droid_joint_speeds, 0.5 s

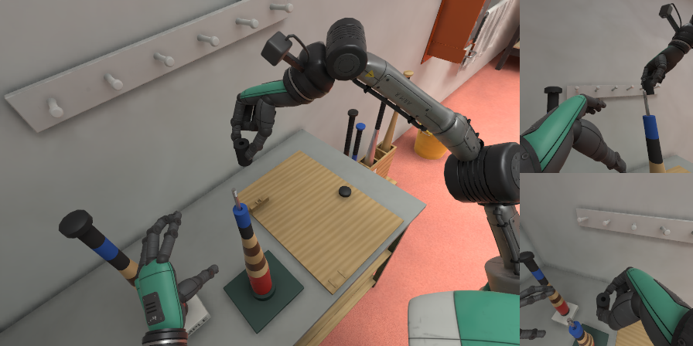R joints 150 16 -86 50 -69 81 -125, 583 2 511, -1 55 -84, 100 1 -1, 11, tips 15 28 124, 15 63 125, 6 45 63, -10 43 56, -22 42 51. L joints 80 75 -31 124 70 -31 60, 541 162 412, 55 -71 -44, -66 -5 -75, 96, tips 15 12 123, 21 -106 124, 4 -106 125, -13 -107 122, -28 -104 102. Torso joints 142. Base. Camera 265 175 839, 57 -35 -75, -63 -77 -11

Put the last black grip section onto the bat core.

[0.07, -0.16, 0.03, -0.10, 0.01, 0.05, 0.08, 1.00, 0.000, 0.000, 0.000, 0.000, 0.000, 0.000, 0.000, 0.000, 0.000, 0.000, 0.000, 0.000, 0.000, 0.000, 0.000, 0.00, 0.00, 0.00, 0.00, 0.00, 0.00, 0.00, 0.00, 0.000, 0.000, 0.000, 0.000, 0.000, 0.000, 0.000, 0.000, 0.000, 0.000, 0.000, 0.000, 0.000, 0.000, 0.000, 0.000, 0.000, 0.000, 0.000]
